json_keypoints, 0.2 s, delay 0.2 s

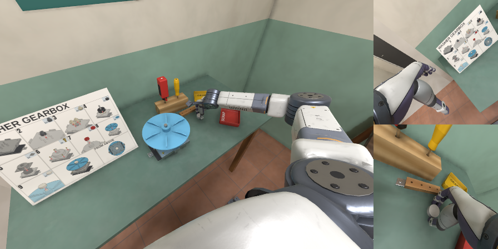R 609 -385 15, 0 0 -100, 96 -29 0, 33, tips 15 21 124, 24 69 126, 6 69 125, -10 43 56, -22 42 51. L 329 464 387, 0 0 -100, -100 0 0, 96, tips 15 12 123, 21 -106 124, 4 -106 125, -13 -107 122, -28 -104 102. Base. Head -28 48. Camera 119 -37 595, 59 -31 -74, -47 -88 0
{"right": {"points": [608.7, -385.5, 134.8, 583.5, -377.3, 14.8, 634.2, -392.6, 14.8], "thumb": [14.5, 20.7, 124.4], "index": [23.7, 68.9, 125.6], "middle": [6.1, 68.5, 125.4], "ring": [-9.9, 43.5, 55.7], "little": [-21.8, 42.0, 50.8]}, "left": {"points": [329.4, 464.2, 507.4, 271.4, 464.3, 387.4, 387.4, 464.3, 387.4], "thumb": [15.0, 12.0, 123.1], "index": [21.1, -105.7, 124.2], "middle": [4.0, -106.2, 125.3], "ring": [-12.6, -106.9, 121.5], "little": [-28.2, -104.4, 102.2]}, "base": [0.0, 0.0, 0.000], "head": [-0.489, 0.840]}

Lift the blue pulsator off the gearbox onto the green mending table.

{"right": {"points": [605.1, -376.6, 176.7, 571.2, -366.1, 56.7, 639.4, -386.0, 56.7], "thumb": [15.5, 14.6, 124.5], "index": [23.7, 78.9, 125.7], "middle": [6.1, 78.6, 125.5], "ring": [-9.9, 40.4, 63.2], "little": [-21.9, 39.8, 55.0]}, "base": [0.0, 0.1, 0.000], "head": [-0.487, 0.840]}
